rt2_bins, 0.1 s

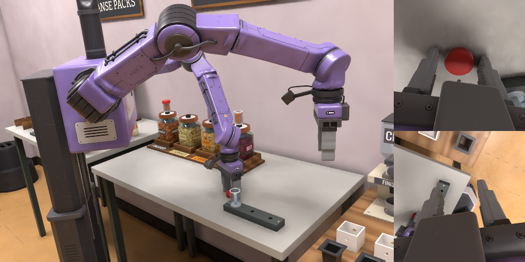R 616 -359 263, 0 0 -100, -28 -96 0, 51. L 434 -25 5, 0 0 -100, 33 -95 0, 59. Base. Camera 264 -1122 593, 6 95 -30, 99 -9 -9

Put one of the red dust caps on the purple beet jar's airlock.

0 128 128 128 128 128 128 117 128 128 128 128 128 128 164 128 128 128
